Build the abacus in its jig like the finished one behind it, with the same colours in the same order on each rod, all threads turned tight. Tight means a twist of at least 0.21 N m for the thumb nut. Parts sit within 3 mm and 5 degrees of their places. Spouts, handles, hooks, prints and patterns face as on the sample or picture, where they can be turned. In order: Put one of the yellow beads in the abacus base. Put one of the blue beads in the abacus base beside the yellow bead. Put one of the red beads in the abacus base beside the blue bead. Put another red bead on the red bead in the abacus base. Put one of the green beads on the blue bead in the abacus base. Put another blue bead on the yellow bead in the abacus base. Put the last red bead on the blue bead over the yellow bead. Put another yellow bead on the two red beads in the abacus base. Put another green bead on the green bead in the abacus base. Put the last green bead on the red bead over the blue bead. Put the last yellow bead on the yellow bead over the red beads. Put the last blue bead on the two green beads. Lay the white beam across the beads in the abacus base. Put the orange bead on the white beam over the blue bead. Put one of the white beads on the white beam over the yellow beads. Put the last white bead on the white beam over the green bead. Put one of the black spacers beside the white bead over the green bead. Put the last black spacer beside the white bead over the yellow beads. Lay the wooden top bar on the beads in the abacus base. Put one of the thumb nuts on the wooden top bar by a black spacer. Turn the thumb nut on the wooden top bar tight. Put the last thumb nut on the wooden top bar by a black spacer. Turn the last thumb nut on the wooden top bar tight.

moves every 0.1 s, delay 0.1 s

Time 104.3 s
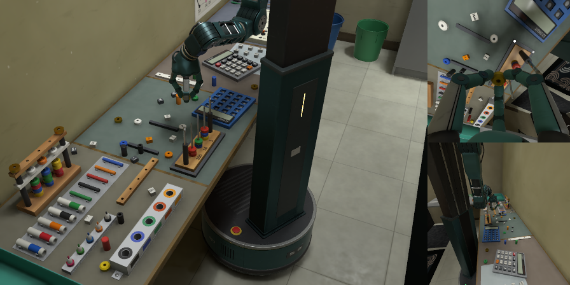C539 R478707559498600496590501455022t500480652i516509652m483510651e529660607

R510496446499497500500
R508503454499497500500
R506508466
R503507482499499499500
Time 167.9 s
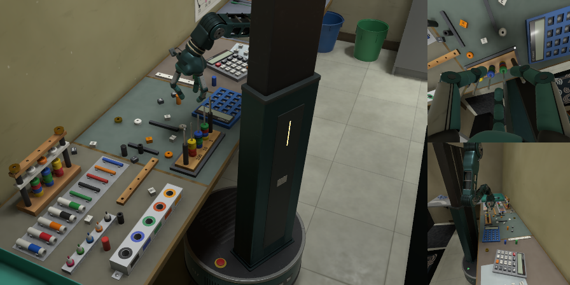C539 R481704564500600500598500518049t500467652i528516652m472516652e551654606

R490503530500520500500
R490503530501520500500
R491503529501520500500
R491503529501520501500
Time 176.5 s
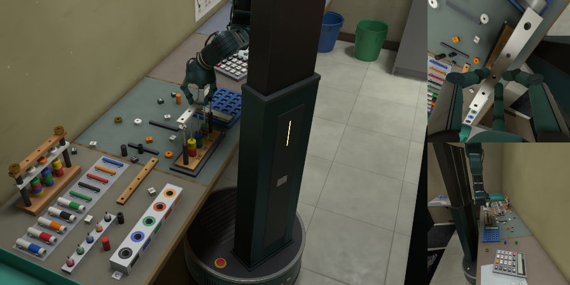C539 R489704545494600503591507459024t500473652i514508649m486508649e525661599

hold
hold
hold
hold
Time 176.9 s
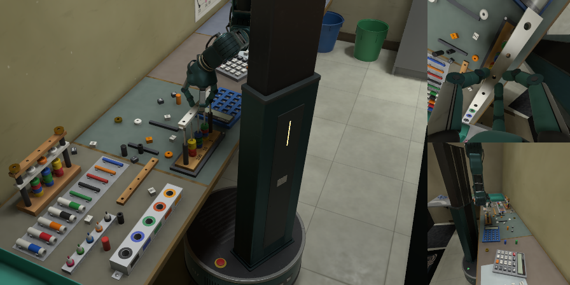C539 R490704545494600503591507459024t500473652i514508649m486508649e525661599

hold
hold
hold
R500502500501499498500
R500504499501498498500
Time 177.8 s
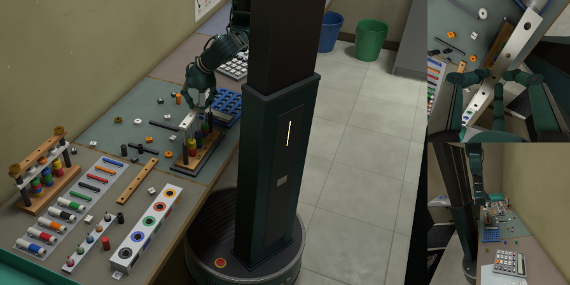C539 R489706545497600504592505461024t500473652i514508649m486508649e525662598

R500505500
R500504500
R500503500
R500501500
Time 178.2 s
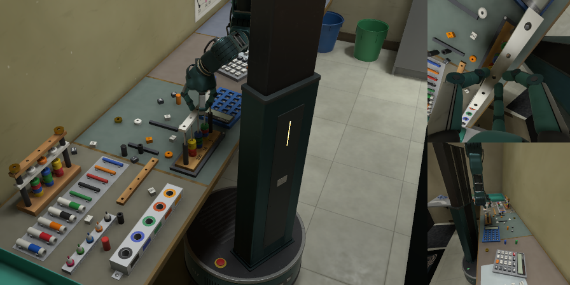C539 R490708545496600504592505461023t500473652i514508649m486508649e525662599

hold
hold
R500502500
R500505500
R500506500
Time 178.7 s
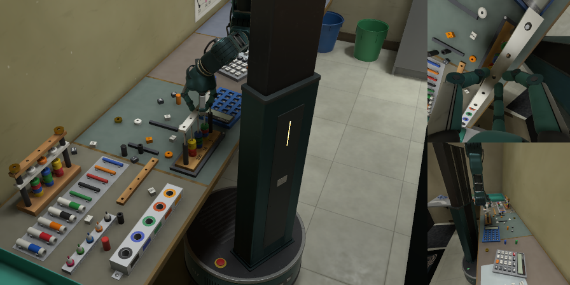C539 R489708545496600504592505461023t500473652i514508649m486508649e525661599

R500505500
hold
hold
hold
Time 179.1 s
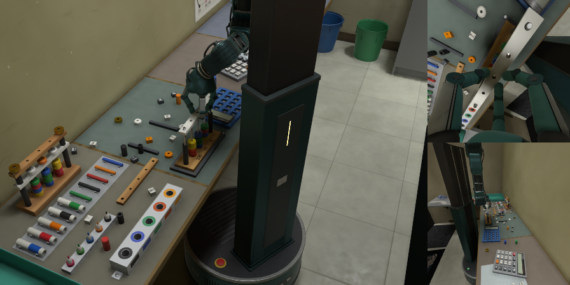C539 R490710545496600504592505461023t500473652i514508649m486508649e525661599

R500506500
R500513500
R500516500
R500516500
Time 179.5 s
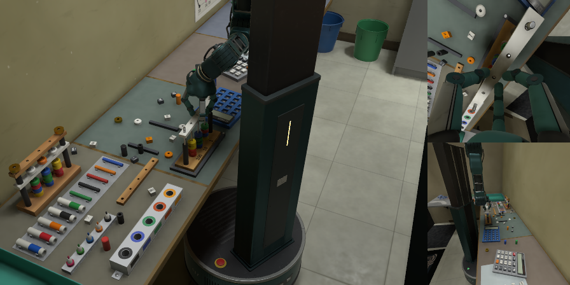C539 R490714545496600504592505461023t500473652i514508649m486508649e525661599

R500516500
R500516500
R500515500
R500514500
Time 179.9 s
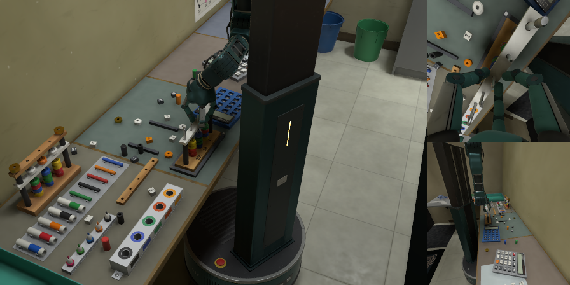C539 R490721545496600504592505461023t500473652i514508649m487508649e525661599

R500509500
hold
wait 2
Rt500508497i496497498m504498498
Rt500501500i500500501m501500500
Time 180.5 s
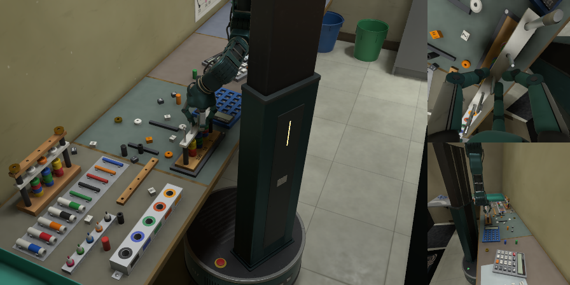C539 R490723545496600504592505461023t500472652i514508649m487508649e525661599

Rt500499500i501501500m499501500
Rt500499500i502501500m498501500
Rt500498499i502501499m498501500
Rt500498499i503502500m497502500
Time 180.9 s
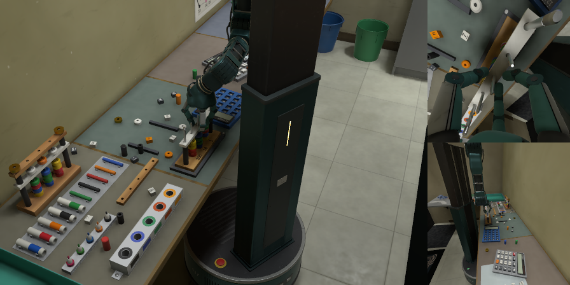C539 R490723545496600504592505461026t500470653i515509649m486508649e525661599

Rt500495500i510506502m489506502
Rt500497500i511506502m488507502
Rt500499500i509505502m490506502
Rt500502500i505503502m495503502
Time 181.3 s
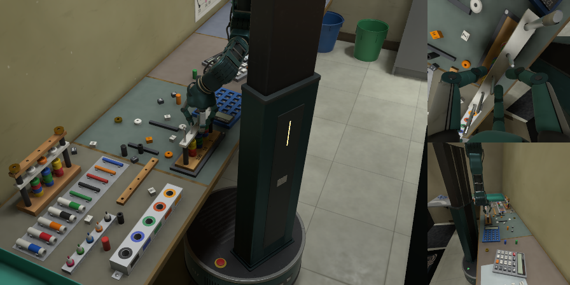C539 R490723545496600504592505461043t500466653i524514651m476514651e525661599

hold
Rt500501500i502501501m499501501
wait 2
R500494500
R500483500
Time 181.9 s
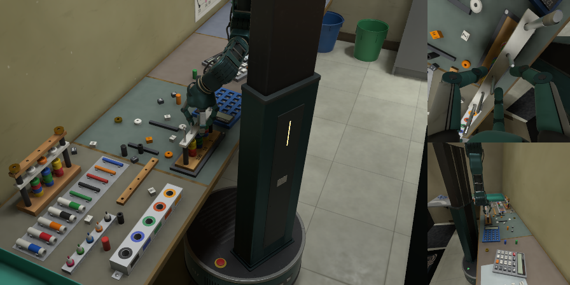C539 R490723545496600504592505461048t500468652i528516653m473516652e525661599

R500468500
R500456500
R493457499
R481470498
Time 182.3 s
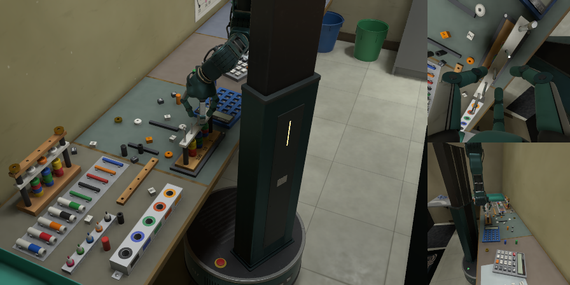C539 R489709545496600503592505461048t500468652i528516653m473516652e525662598

R470493496501502499500
R464517493501503499500
R463534492501504499500
R464541491500505499500
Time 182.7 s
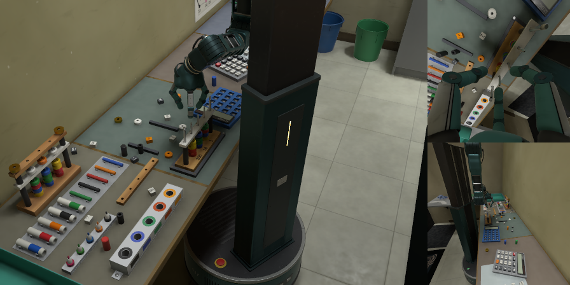C539 R477709543498600505591504458048t500468652i528516653m473516652e524663590

R468543491500505499500
R472545492500505500500
R478543493500504501500
R486537495
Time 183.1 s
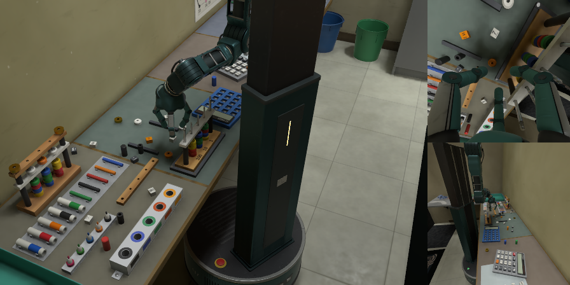C539 R465727540500600505588502452048t500468652i528516653m473516652e518663580

R493524497499501501500
R498511500
hold
R501500501500500500500
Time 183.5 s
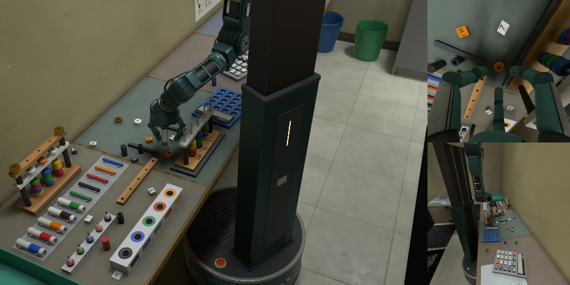C539 R462735538500600505587503451048t500468652i528516653m473516652e516662578

hold
hold
R500510500t500503500i497499500m502499500
R501520500t500505500i496497500m504498500
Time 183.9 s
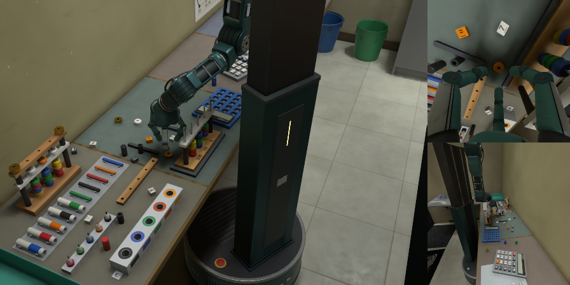C539 R462735539500600505587503451048t500468652i528516653m473516652e516662578

R501525500
R501524501t500502499i497498499m503498499
R500521501t500507498i491495497m509495497
R500517501t500502500i498499500m502499500
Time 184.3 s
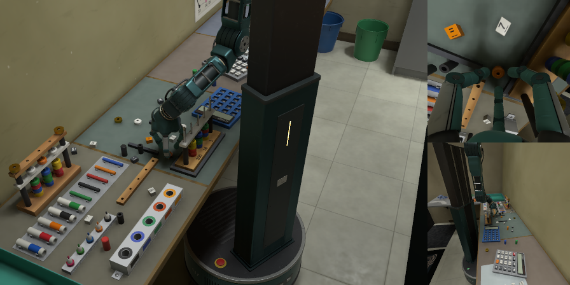C539 R462745539500600505587502451038t500473652i524514652m476514652e514662575

R500510500t500505499i493496498m506497498
Rt500497502i504502502m496502502
Rt500497501i503502501
R500500500t500497501
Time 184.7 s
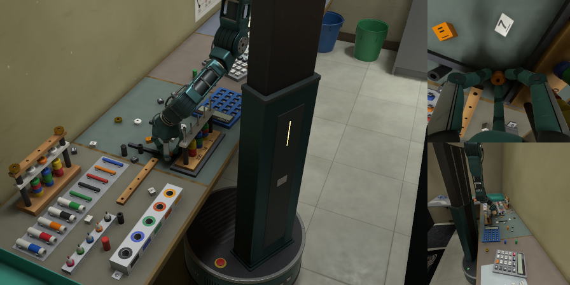C539 R462749539500600505587502451031t500475652i520511652m480512651e513662574

Rt500503500i498499501m501499501
Rt500505500i496498500m504498500
Rt500505500
Rt500505500i495497500m504497500
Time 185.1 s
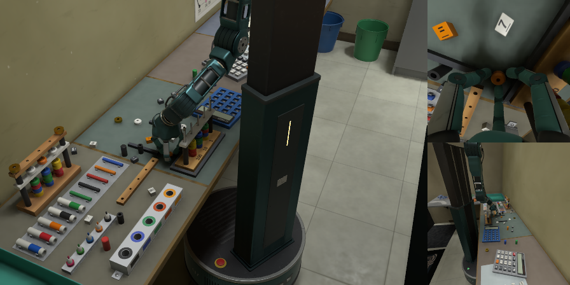C539 R462749539500600504587502451030t500477652i520511653m480512652e513662574

Rt500501500i499499500m501500500
Rt500505498i493496497m507496497
Rt500510495i486492492m513492493
Rt500514493i482490490m517490490
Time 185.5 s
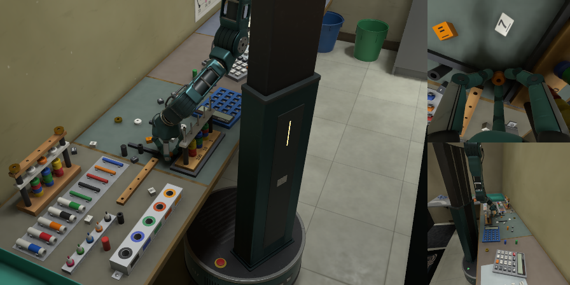C539 R462749539500600505587502451025t500480652i518510652m482510652e513662574

Ri484491491m516491492
hold
Rm515491492
hold
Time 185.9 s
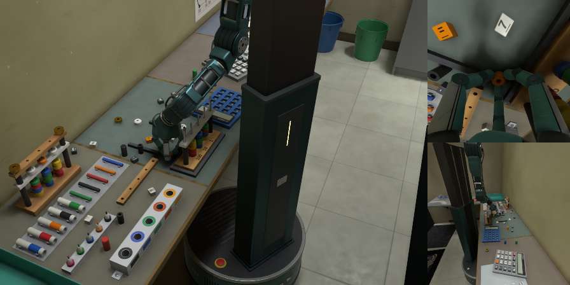C539 R462749539500600505587503451022t500481651i517510652m483510651e513662574

hold
R500488500
R500475499
R503461500
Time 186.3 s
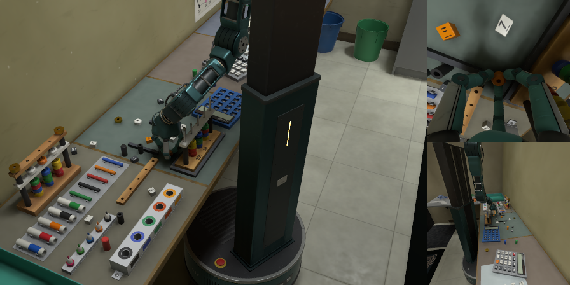C539 R462744539500600505587503451022t500481651i517510652m483510651e515662576

R508453502500499500500
R516450505499498500500
R523452508499497499500
R528454510499496499500
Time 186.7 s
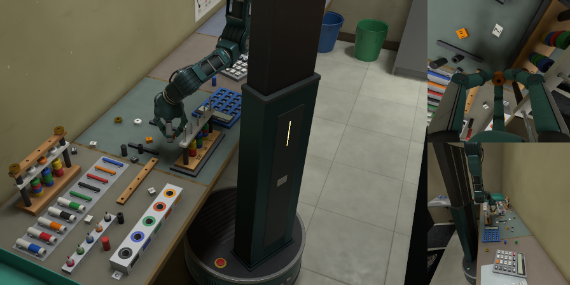C539 R468725540499600503588502453022t500481651i517510652m483510651e521663584

R530456510498496499500
R534460510498496499500
R536466510498496499500
R531482508499497499500
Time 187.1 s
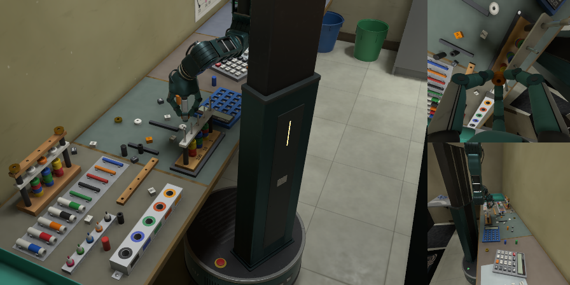C539 R481708544500600500591501458022t500481651i517510652m483510651e526662595

R523498506500498499500
R513504503
hold
hold
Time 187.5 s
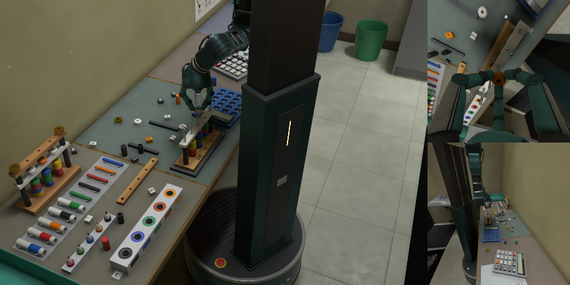C539 R487707546500600500592500460022t500481651i517510652m483510651e527661599

hold
hold
hold
R500506501499499500500
R500511501
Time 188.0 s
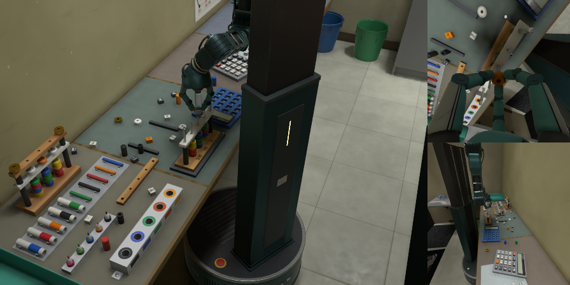C539 R487708546500600500592500460022t500481651i517510652m483510651e527661600

R500512501
R499511500
R500515500
R500520500
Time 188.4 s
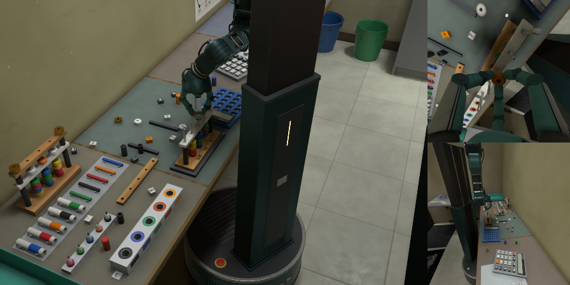C539 R487714546500600499592499460022t500481651i517510652m483510651e528661601

R500521500
R500518500
R500510500
hold
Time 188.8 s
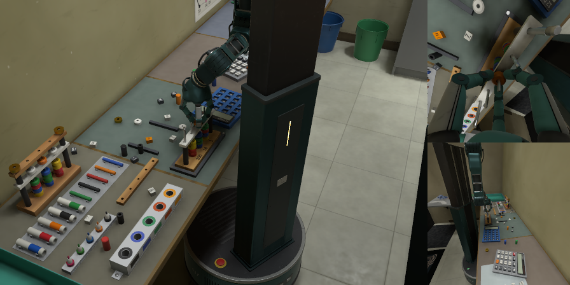C539 R487721546500600500592499460022t500481651i517510651m483510651e528661601

R500500500
hold
Rt500509496i488493494m512493494
Rt500503499i496497498m504497498
Rt500499500i501500500m499500500
Rt500499500i501501500m499501500
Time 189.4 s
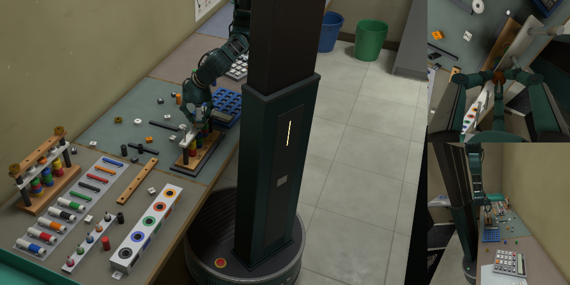C539 R487721546500600499592499460023t500480652i517510652m482510652e528661601

Rt500498500i501501500m499501500
Rt500498500i502501500m498501500
Rt500497500i503502500m497502500
Rm498501500
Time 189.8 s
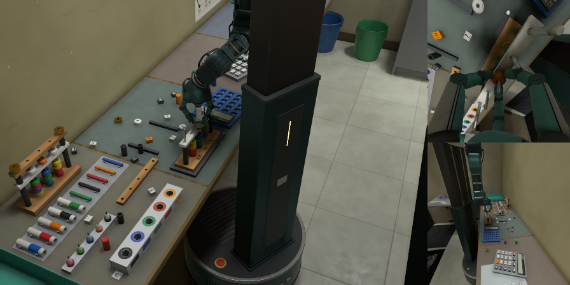C539 R487721546500600499592499460028t500478652i519511652m480511652e528661601

Rt500498500
hold
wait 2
R500498500
R500488500
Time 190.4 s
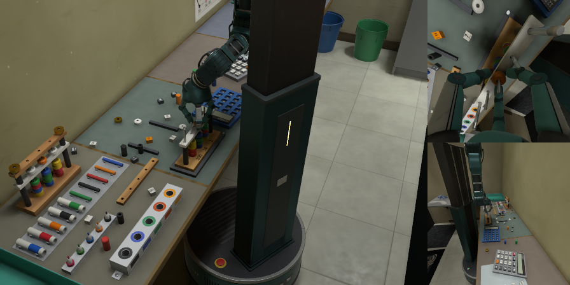C539 R487721546500600499592499460033t500475652i521512652m479512652e528661601

R499476501t500499500i501501500m499501500
R495464504501500500500
R488461508501501500500t500498500
R475477517m499501501
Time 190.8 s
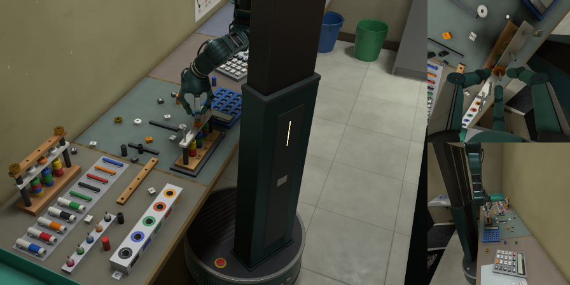C539 R485708548500600500592500460035t500474652i522513652m478513652e528661600

R463499526t500499501i501501501
R457514531500500501500
R457519531
R458520530499500502500
